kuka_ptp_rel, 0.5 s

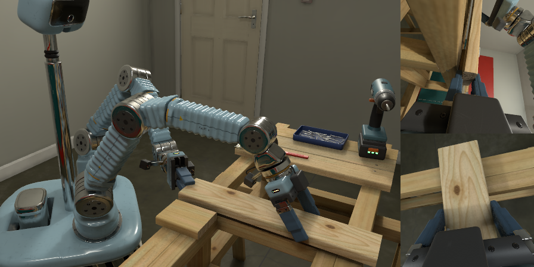R joints 2 17 -41 69 -7 50 6, 521 -641 807, 41 -41 -82, -71 -70 0, 90. L joints -50 46 14 104 149 38 -85, 308 -414 800, 9 -100 0, 0 0 100, 22. Torso joints 254. Camera 104 -1249 1303, 25 89 -38, 96 -26 2

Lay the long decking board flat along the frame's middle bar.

R: PTP_REL {A1 0.67, A2 -0.21, A3 0.17, A4 1.22, A5 0.44, A6 -1.28, A7 -0.90}
R: GRIP(70.0)
L: PTP_REL {A1 -0.69, A2 0.89, A3 -0.49, A4 0.19, A5 0.97, A6 1.03, A7 -0.90}
L: GRIP(0.0)
